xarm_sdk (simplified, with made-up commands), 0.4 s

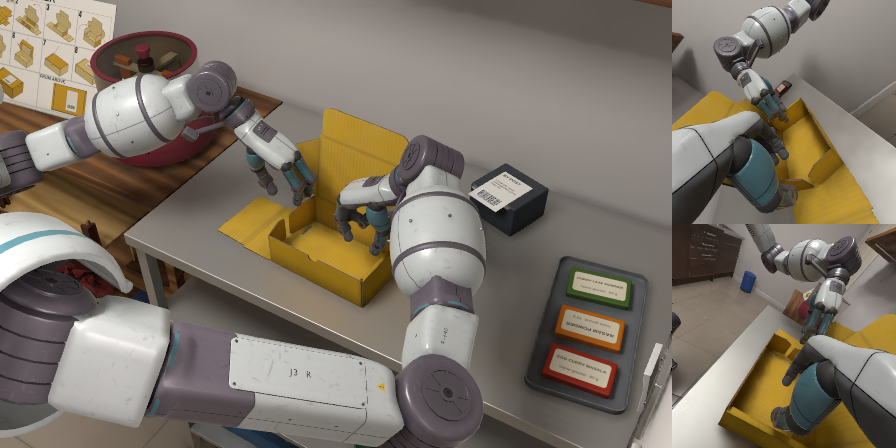R 706 -164 99, -1 4 -100, -3 100 4, 23, tips 21 28 153, 22 88 155, 8 55 93. L 709 31 120, 16 -7 -98, -15 98 -10, 44, tips 21 -25 153, 29 -90 155, 6 -90 154. Base. Camera -144 -808 1085, 58 48 -66, 63 -78 -2
right.set_servo_cartesian([706.3, -164.1, 99.4, 177.9, -0.6, -178.2])
right.set_gripper_position(164)
right.move_thumb(21.1, 28.1, 153.2)
right.move_index(22.3, 88.4, 154.6)
right.move_middle(8.4, 54.5, 93.2)
left.set_servo_cartesian([709.2, 30.6, 119.7, -174.4, 8.7, -170.5])
left.set_gripper_position(315)
left.move_thumb(21.1, -25.4, 153.4)
left.move_index(29.4, -89.8, 154.6)
left.move_middle(6.2, -90.0, 154.4)
base.move(0.0, 0.0, 0.0)

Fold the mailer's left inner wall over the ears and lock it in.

right.set_servo_cartesian([704.9, -148.0, 34.3, 178.3, -0.6, -177.2])
right.move_thumb(21.1, 28.2, 153.2)
right.move_index(21.8, 87.5, 154.8)
right.move_middle(8.3, 54.7, 93.3)
left.set_servo_cartesian([708.4, 44.0, 118.1, -169.8, 15.6, -167.7])
left.set_gripper_position(312)
left.move_thumb(21.4, -25.4, 152.9)
left.move_index(29.7, -89.6, 154.8)
left.move_middle(6.2, -89.7, 154.1)
base.move(-0.1, 0.0, 0.0)
